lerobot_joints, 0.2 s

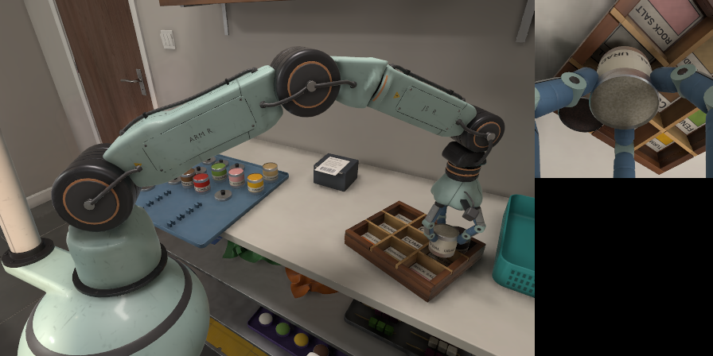R joints 55 59 54 5 64 -131, 376 -553 107, 0 0 -100, 27 96 0, 46, tips 0 -30 146, 27 16 146, -27 16 146. Torso joints 307. Base. Camera -316 -475 605, 77 41 -49, 44 -90 -6
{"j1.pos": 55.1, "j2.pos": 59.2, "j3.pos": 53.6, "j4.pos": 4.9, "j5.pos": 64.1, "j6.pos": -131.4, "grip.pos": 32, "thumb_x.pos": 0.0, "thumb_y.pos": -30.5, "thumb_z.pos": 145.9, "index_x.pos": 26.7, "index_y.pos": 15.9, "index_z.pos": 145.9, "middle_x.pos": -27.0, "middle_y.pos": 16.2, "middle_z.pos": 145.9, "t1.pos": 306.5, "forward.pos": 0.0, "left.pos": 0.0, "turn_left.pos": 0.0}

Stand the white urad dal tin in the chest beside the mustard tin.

{"j1.pos": 55.0, "j2.pos": 59.0, "j3.pos": 53.9, "j4.pos": 4.9, "j5.pos": 63.9, "j6.pos": -131.3, "grip.pos": 22, "thumb_x.pos": 0.0, "thumb_y.pos": -2.5, "thumb_z.pos": 132.9, "index_x.pos": -7.9, "index_y.pos": -4.9, "index_z.pos": 123.6, "middle_x.pos": 7.5, "middle_y.pos": -4.2, "middle_z.pos": 124.0, "t1.pos": 306.6, "forward.pos": 0.0, "left.pos": 0.0, "turn_left.pos": 0.0}
